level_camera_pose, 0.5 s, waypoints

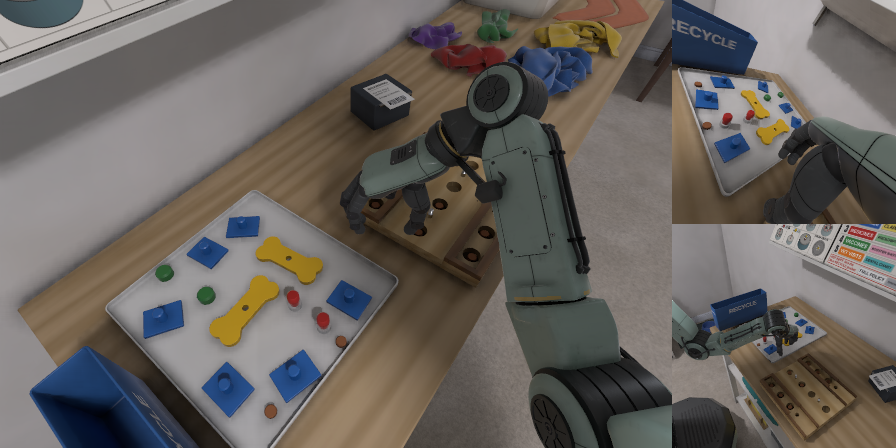R 69 469 377, 0 100 0, -99 0 17, 64, tips 19 15 149, 30 97 150, 8 99 150, -13 48 79. Base. Camera 573, -2 78 63, 100 3 0
R517617344500600500401500517064t500500500i500500500m500500500r500500500 B500500500

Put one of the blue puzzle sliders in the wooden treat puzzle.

R486617315500600500400500504028t500518500i500481500m500479500
